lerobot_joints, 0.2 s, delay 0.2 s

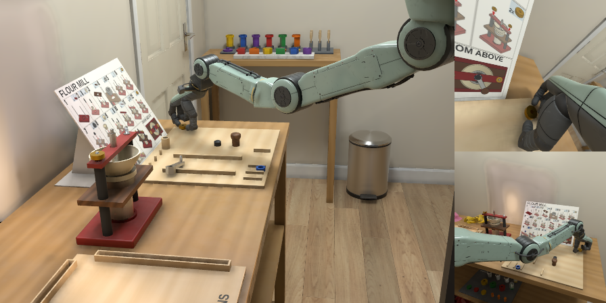R joints -6 59 42 -4 -64 7, 909 95 10, 0 0 -100, 100 0 0, 23, tips 22 27 129, 23 87 130, 8 52 89, -13 48 79. Torso joints 531. Base. Camera -524 1048 582, 73 -58 -36, -63 -77 -3
{"j1.pos": -6.0, "j2.pos": 59.0, "j3.pos": 42.3, "j4.pos": -3.8, "j5.pos": -64.4, "j6.pos": 6.5, "grip.pos": 20, "thumb_x.pos": 21.7, "thumb_y.pos": 26.8, "thumb_z.pos": 128.9, "index_x.pos": 22.5, "index_y.pos": 86.6, "index_z.pos": 130.0, "middle_x.pos": 8.2, "middle_y.pos": 52.1, "middle_z.pos": 89.4, "ring_x.pos": -13.4, "ring_y.pos": 48.1, "ring_z.pos": 79.3, "t1.pos": 531.1, "forward.pos": 0.0, "left.pos": 0.0, "turn_left.pos": 0.0}

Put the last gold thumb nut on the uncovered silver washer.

{"j1.pos": -6.0, "j2.pos": 59.0, "j3.pos": 42.0, "j4.pos": -3.8, "j5.pos": -64.0, "j6.pos": 6.6, "grip.pos": 15, "thumb_x.pos": 21.7, "thumb_y.pos": 31.8, "thumb_z.pos": 128.8, "index_x.pos": 22.5, "index_y.pos": 82.0, "index_z.pos": 130.5, "middle_x.pos": 8.2, "middle_y.pos": 52.3, "middle_z.pos": 89.1, "ring_x.pos": -13.4, "ring_y.pos": 48.8, "ring_z.pos": 79.0, "t1.pos": 531.1, "forward.pos": 0.0, "left.pos": 0.0, "turn_left.pos": 0.0}
